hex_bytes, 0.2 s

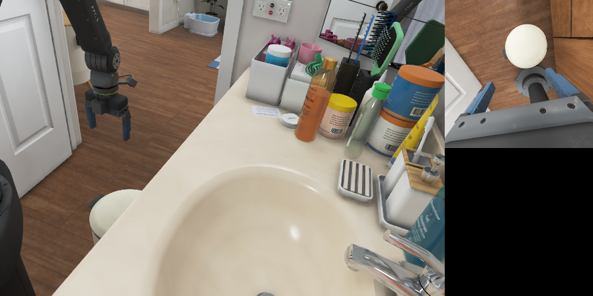R -268 548 799, 0 100 0, 93 0 -37, 110. Camera 1247, 8 58 81, 99 -14 0

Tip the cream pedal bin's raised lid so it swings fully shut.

done
